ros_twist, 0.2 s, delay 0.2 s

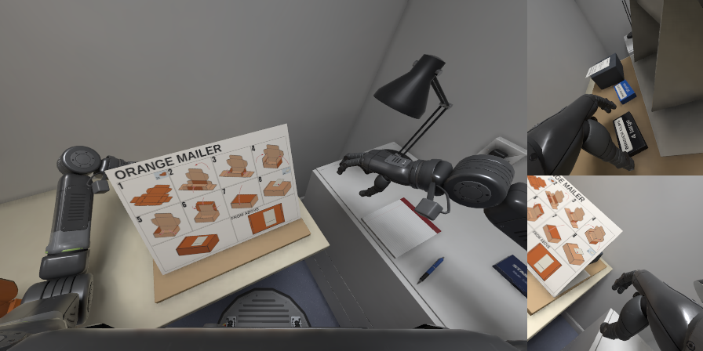R 380 -239 1054, 26 22 -94, 72 60 34, 64, tips 15 7 124, 23 86 125, 6 87 126, -10 41 66, -21 39 60. L 434 328 940, -3 -16 -99, -64 76 -11, 95, tips 15 8 124, 24 -102 126, 7 -102 126, -10 -40 66, -22 -39 60. Base. Camera 70 0 1446, 64 0 -77, 0 -100 0

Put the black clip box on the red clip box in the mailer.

right_twist: {linear: {x: 0.000, y: 0.000, z: 0.000}, angular: {x: 0.00, y: 0.00, z: 0.00}}
right_gripper: {position: 0.065}
right_thumb: {thumb_x: 0.000, thumb_y: 0.000, thumb_z: 0.000}
right_index: {index_x: 0.000, index_y: 0.000, index_z: 0.000}
right_middle: {middle_x: 0.000, middle_y: 0.000, middle_z: 0.000}
right_ring: {ring_x: 0.000, ring_y: 0.000, ring_z: 0.000}
right_little: {little_x: 0.000, little_y: 0.000, little_z: 0.000}
left_twist: {linear: {x: -0.012, y: -0.006, z: -0.041}, angular: {x: 0.00, y: 0.00, z: 0.00}}
left_gripper: {position: 0.095}
left_thumb: {thumb_x: 0.000, thumb_y: 0.000, thumb_z: 0.000}
left_index: {index_x: 0.000, index_y: 0.000, index_z: 0.000}
left_middle: {middle_x: 0.000, middle_y: 0.000, middle_z: 0.000}
left_ring: {ring_x: 0.000, ring_y: 0.000, ring_z: 0.000}
left_little: {little_x: 0.000, little_y: 0.000, little_z: 0.000}
cmd_vel: {linear: {x: 0.000, y: 0.000}, angular: {z: 0.00}}
